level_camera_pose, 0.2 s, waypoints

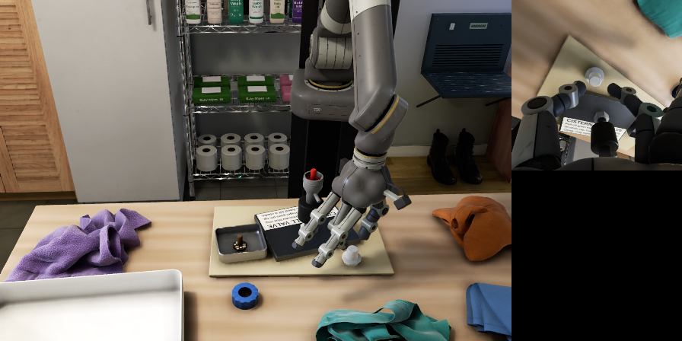R 207 666 786, -4 100 -2, -82 -4 -57, 35, tips 0 -30 176, 30 125 157, 0 28 178, -30 124 157. Camera 749, 0 54 84, 100 -1 0
R552667446496600498418496443035t500500500i500500500m500500500r500500500

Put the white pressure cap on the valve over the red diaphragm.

R552667446496600497418496444035t500499500
